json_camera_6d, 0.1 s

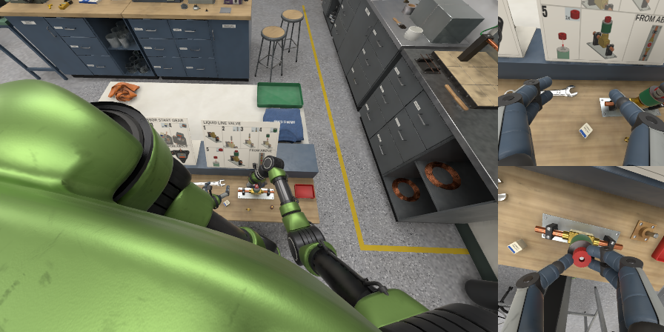R 43 112 938, 1 44 90, 96 -25 12, 18, tips 0 -19 144, 12 16 146, -12 16 146. L -164 110 881, 10 -46 88, 99 11 -6, 85, tips 0 52 146, 12 -50 147, -12 -50 147. Base. Head 29 63. Camera 1818, 0 -45 -89
{"right": {"position": [0.043, 0.112, 0.938], "rotation": [-0.280, -0.859, 0.429, 0.960, -0.255, 0.116], "gripper": 0.018, "thumb": [0.000, -0.019, 0.144], "index": [0.012, 0.016, 0.146], "middle": [-0.012, 0.016, 0.146]}, "left": {"position": [-0.164, 0.110, 0.881], "rotation": [0.067, -0.880, -0.470, 0.992, 0.108, -0.060], "gripper": 0.085, "thumb": [0.000, 0.052, 0.146], "index": [0.012, -0.050, 0.147], "middle": [-0.012, -0.050, 0.147]}, "base": [0.000, 0.000, 0.000], "head": [0.497, 1.101]}

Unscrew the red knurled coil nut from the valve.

{"right": {"position": [0.043, 0.112, 0.937], "rotation": [-0.796, -0.541, 0.272, 0.606, -0.709, 0.361], "gripper": 0.003, "thumb": [0.000, -0.003, 0.138], "index": [0.012, 0.005, 0.141], "middle": [-0.012, 0.003, 0.141]}, "left": {"position": [-0.164, 0.110, 0.881], "rotation": [0.067, -0.880, -0.470, 0.992, 0.108, -0.060], "gripper": 0.085, "thumb": [0.000, 0.052, 0.146], "index": [0.012, -0.051, 0.147], "middle": [-0.012, -0.051, 0.147]}, "base": [0.000, 0.000, 0.000], "head": [0.497, 1.101]}
